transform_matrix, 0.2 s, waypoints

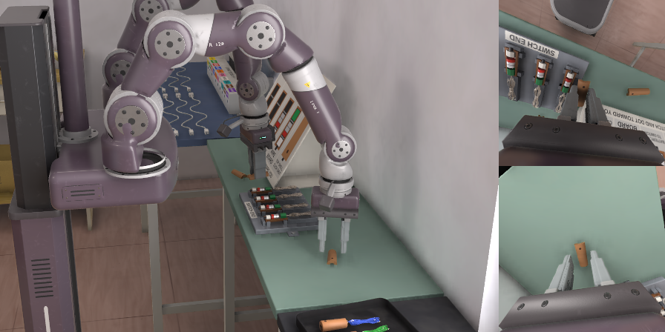R 453 -238 33, 0 0 -100, -95 30 0, 34. L 364 118 65, 7 3 -100, -19 98 1, 19. Base. Camera 34 -1517 722, 17 92 -36, 98 -18 0
right matrix: -0.304 -0.953 -0.001 0.453 -0.953 0.304 0.000 -0.238 0.000 0.001 -1.000 0.033; gripper: 0.034
left matrix: -0.980 -0.189 0.069 0.364 -0.187 0.982 0.027 0.118 -0.073 0.014 -0.997 0.065; gripper: 0.019
base: 0.000 0.000 0.000

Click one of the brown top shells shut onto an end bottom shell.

right matrix: -0.304 -0.953 -0.001 0.453 -0.953 0.304 0.000 -0.239 0.000 0.000 -1.000 0.033
left matrix: -0.997 -0.015 0.078 0.365 -0.015 1.000 0.005 0.090 -0.078 0.003 -0.997 0.055; gripper: 0.015
